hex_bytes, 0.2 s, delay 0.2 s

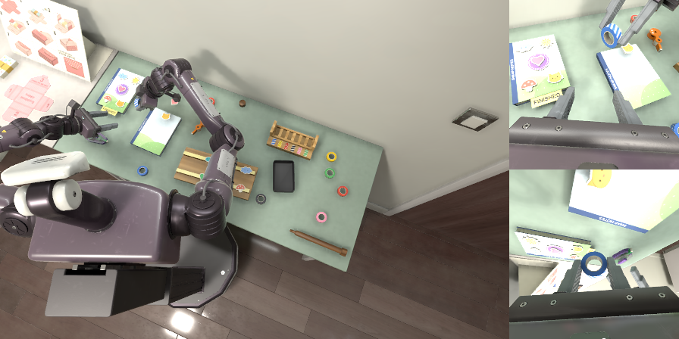R -442 1028 616, -65 76 4, 1 6 -100, 40. L -559 1045 552, 55 67 50, 68 0 -74, 60. Base. Camera 1151, 1 95 32, 100 -1 0

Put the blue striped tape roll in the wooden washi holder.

800800800800800800AB8800800800800800800733800800800
